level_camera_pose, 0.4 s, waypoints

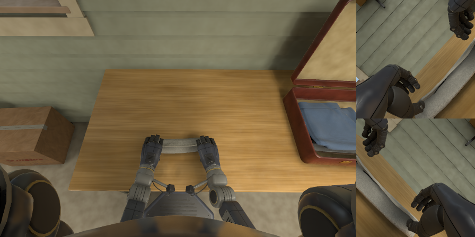R 103 704 262, 0 78 63, -26 -61 75, 26, tips 15 26 124, 21 67 125, 4 67 125, -12 68 122, -27 69 109. L -88 700 265, 0 77 64, -25 61 -75, 26, tips 15 -26 124, 21 -67 125, 4 -67 125, -13 -68 122, -28 -70 109. Base. Head 1 60. Camera 1561, 0 87 50, 100 0 0
R526676315500578563474439575026t500500500i500500500m500500500r500500500l500500500 L478675316500577564475561425026t500500500i500500500m500500500r500500500l500500500 B500500500 E500500

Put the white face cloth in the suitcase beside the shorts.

R526679308500595532474469591029t500498500i500503500m500502500r500503500l500502500 L478678309500595532475531408029t500501500i500498500m500497500r500497500l500498500 E500499
